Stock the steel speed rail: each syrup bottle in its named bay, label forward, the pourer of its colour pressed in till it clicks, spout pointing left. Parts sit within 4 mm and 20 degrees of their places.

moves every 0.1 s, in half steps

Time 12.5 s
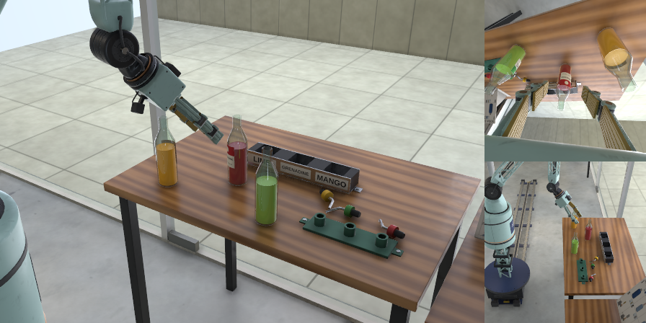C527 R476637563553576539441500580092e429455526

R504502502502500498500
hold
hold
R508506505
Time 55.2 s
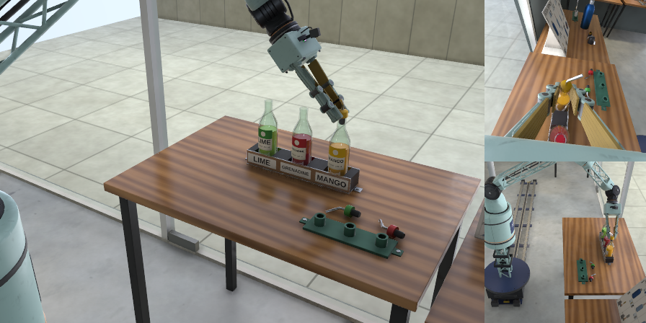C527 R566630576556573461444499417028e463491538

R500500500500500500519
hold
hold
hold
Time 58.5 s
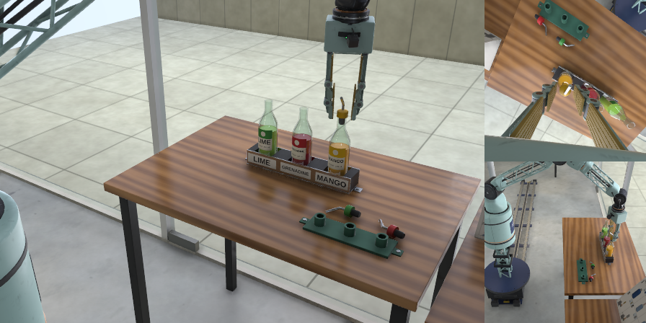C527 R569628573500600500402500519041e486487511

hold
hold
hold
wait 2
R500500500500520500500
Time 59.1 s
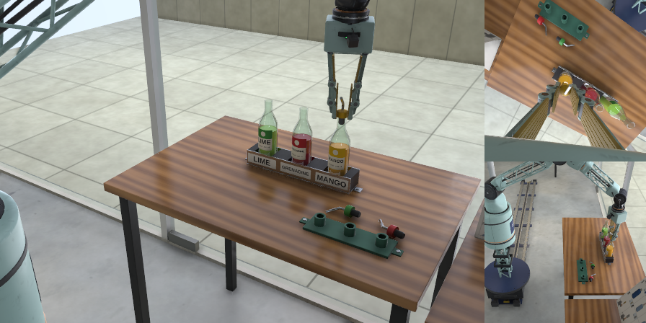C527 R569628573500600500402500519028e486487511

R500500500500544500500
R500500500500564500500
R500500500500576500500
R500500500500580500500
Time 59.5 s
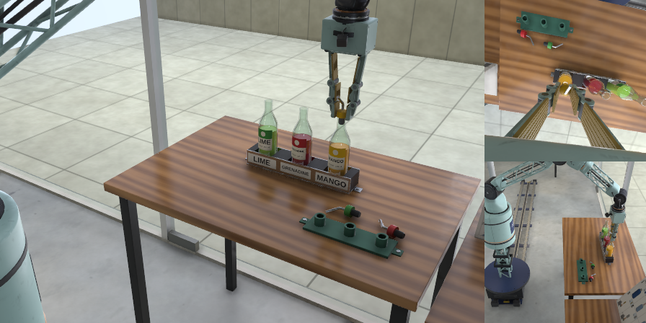C527 R569628573500600500419500558028e487487511

R500500500500582500500
R498500500500582500500
R498500500500582500500
R500500500500582500500
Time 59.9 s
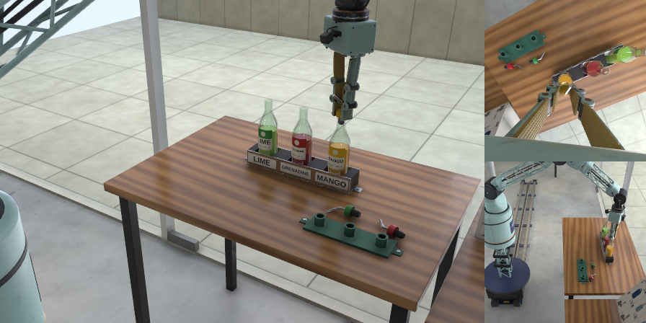C527 R569628573500600500467500594028e486487511

R500500500500582500500
R500500500500578500500
R500500500500566500500
R500502500500548500500
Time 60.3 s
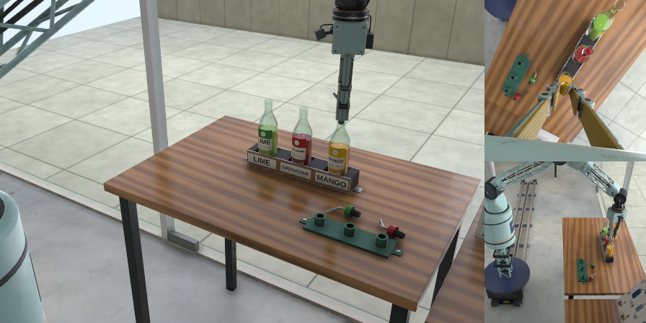C527 R569628573500600500522500598028e487487511

R500508500500526500500
R500514502
R500520502
R498522500
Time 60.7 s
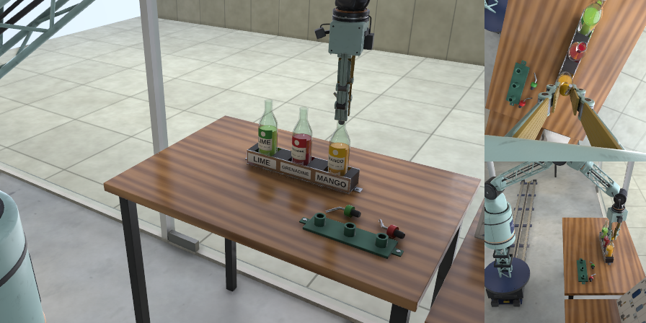C527 R569628573500600500534500594028e487488511

R498522500
R498520500
R498514502
R498508502
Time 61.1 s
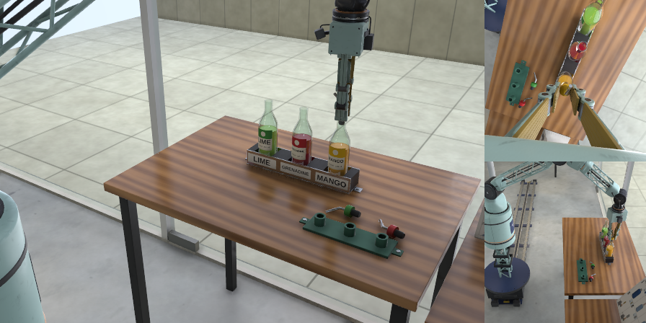C527 R569628573500600500534500594028e487487511

R498498500
R498492500
R500488500
R502486500
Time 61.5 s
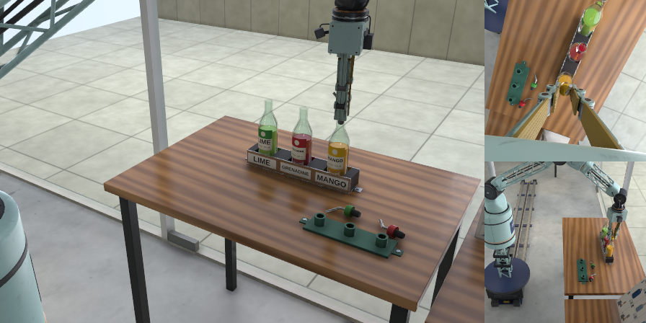C527 R569627573500600500533500594028e486487511

hold
R500494500
R500492500
hold
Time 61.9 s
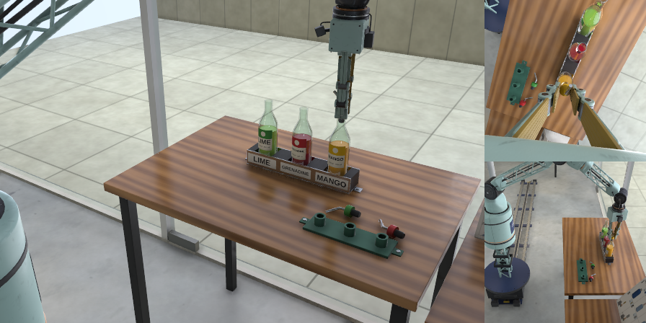C527 R569626573500600500533500594028e486487510

hold
hold
R500502500
R498504500
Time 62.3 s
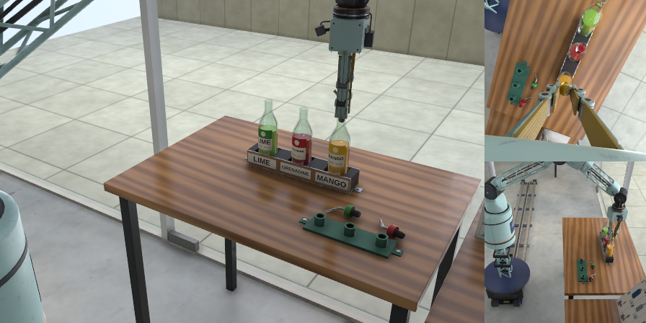C527 R569626573500600500533500594028e486487510

R500506500
R500508500500500500522
hold
hold
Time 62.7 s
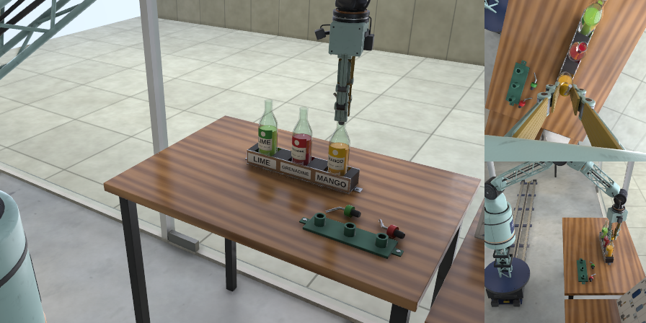C527 R569628573500600499533501594036e487488511

hold
hold
hold
R500498500
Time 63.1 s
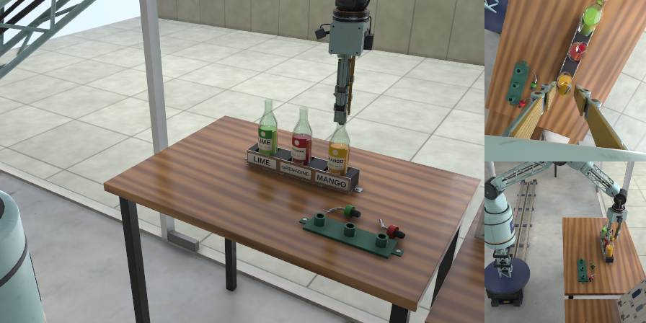C527 R569628573500600500533500594050e487487511

R500490500
R500476500
R502450496498504496500
R507432489495508492500
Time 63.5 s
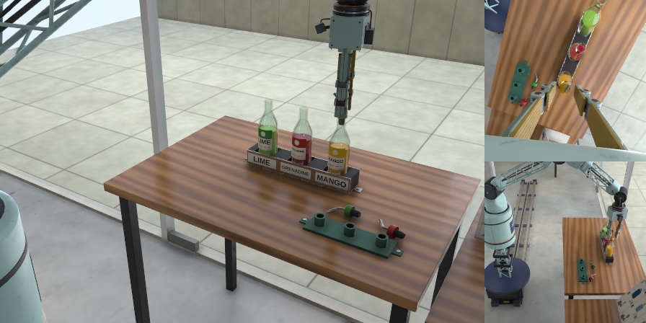C527 R570623573501600499534500594050e485484510

R512434473487514487500
R517454461482520480496
R520488448478524478500
R519512435476524476500
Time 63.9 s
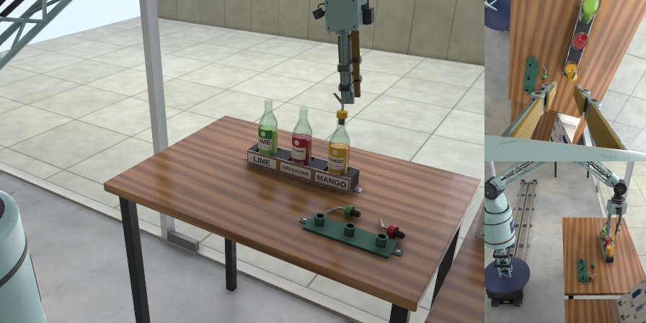C527 R572613567511599491544503590049e480477509

R520540425476524476500
R517558421476522476500
R515572419476520476500
R515580421476516478500
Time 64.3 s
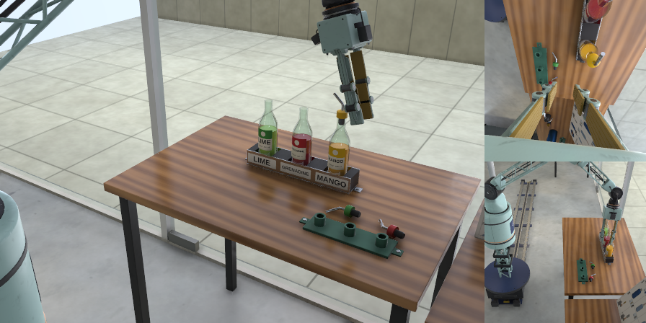C527 R577623549525593472561508579046e480480511

R514584425478514480500
R514588427477512482500
R516592429479510482500
R516592433481508484500
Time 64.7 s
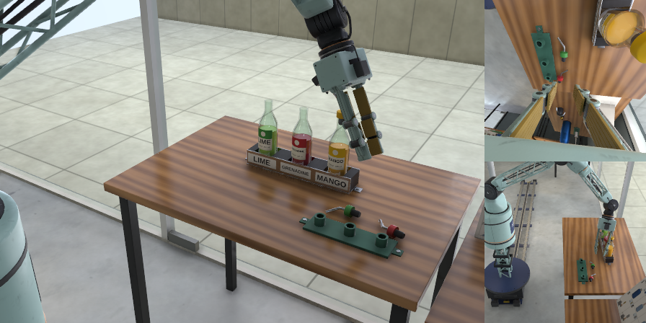C527 R580641534532584457569510571046e485490515

R517588437485506487500
R517584443487504487500
R516572451491502491500
R513556463493500493500
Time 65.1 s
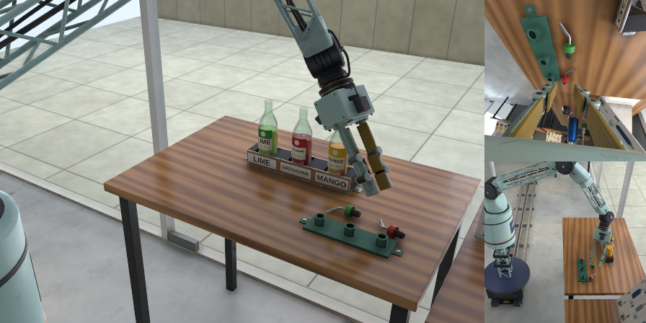C527 R584658522536578449573511568046e492503518

R510536475
R507522485
R505510492
hold
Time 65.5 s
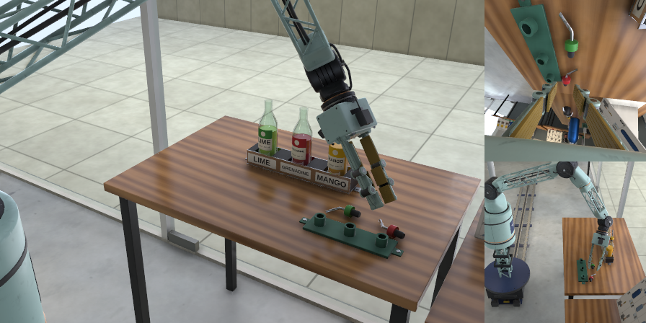C527 R586663518538576447573511568046e495507518

hold
hold
hold
R505512492
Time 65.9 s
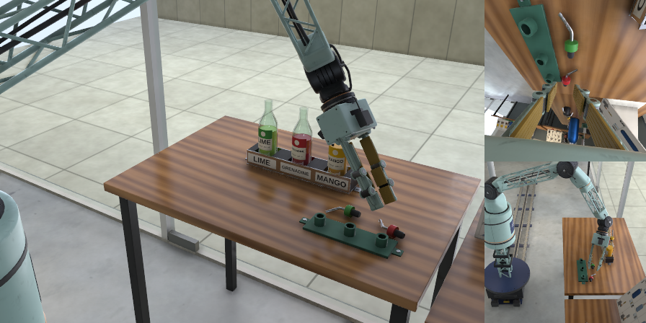C527 R586663519538576447573511568046e495507518

R511524483500502500500
R523546470
R527556462500502500500
R525550464
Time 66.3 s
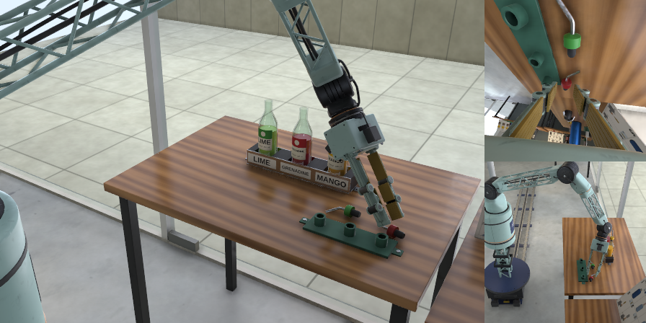C527 R591673512536576446574512566046e500514516

R516534475
R509516489
R505510492
hold
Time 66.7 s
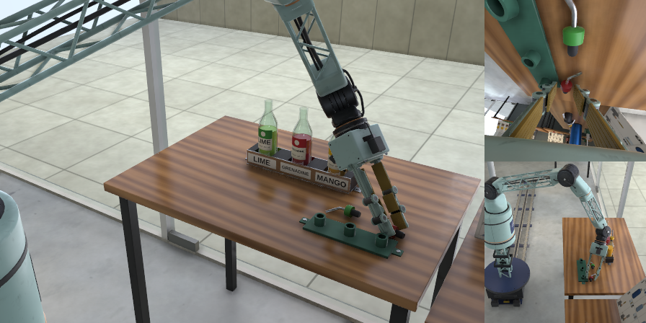C527 R592677509537576447574511567046e503518514

hold
hold
R500500500500500500474
hold
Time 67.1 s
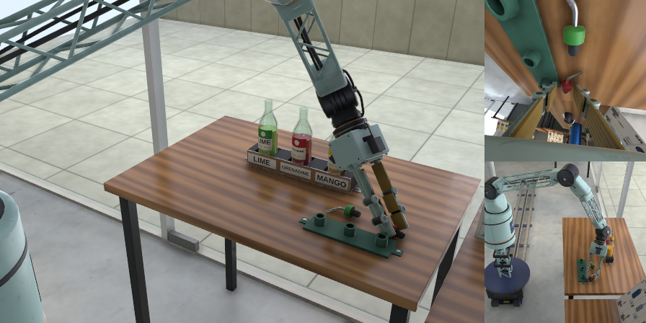C527 R592677509537576447574511567042e503518514

hold
hold
hold
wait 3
R500492500
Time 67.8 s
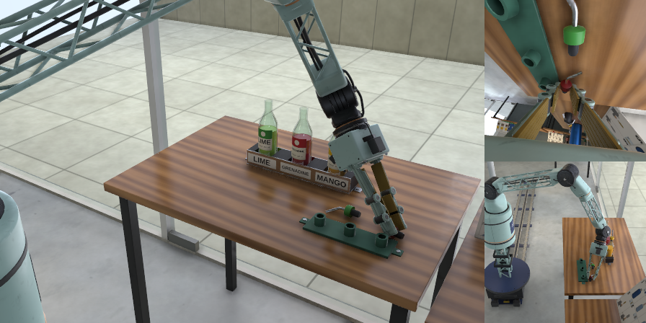C527 R592677509537576447574511567028e503518514

R500480502502500500500
R498452506508502501500
R495426512514504501500
R492404521526506502500
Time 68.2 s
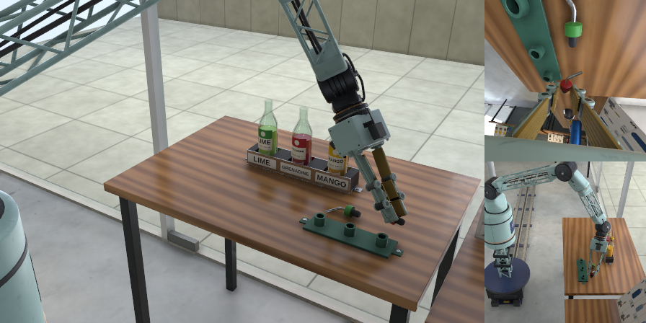C527 R592665511537579452574506566028e500509512

R488398529534510503500
R481402535540510505500
R475408538540510507500
R469416540540512507500
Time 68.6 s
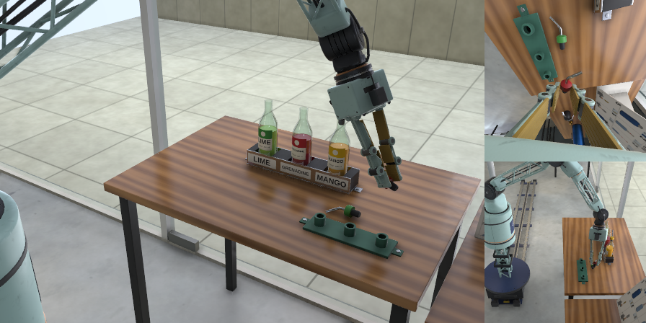C527 R587645518534590471579490561028e492486501

R464422543540514507500
R460430549541514509500
R458434551539514511500
R457440555539514511500
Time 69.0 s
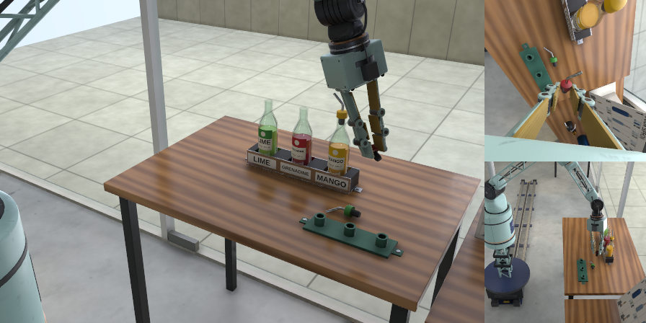C527 R579631528528596493585478548028e483469492

R457444557539514511500
R459446559539514511500
R459448561539514511500
R463450563539514511500
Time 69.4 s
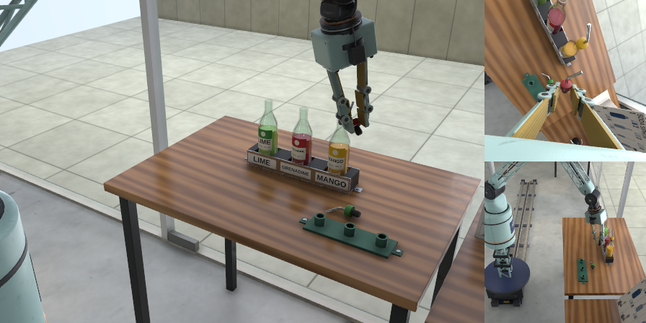C527 R570620541524596515591473532028e476459486

R464452565539516511500
R467456563539516511500
R467456563537516511500
R469460560535516511500
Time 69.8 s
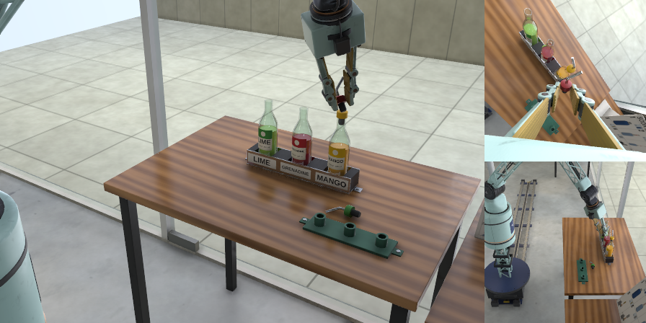C527 R562610553521591535595473513028e471453482

R471466560535516511500
R473474558535516511500
R471478558533516511500
R469486558533516511500
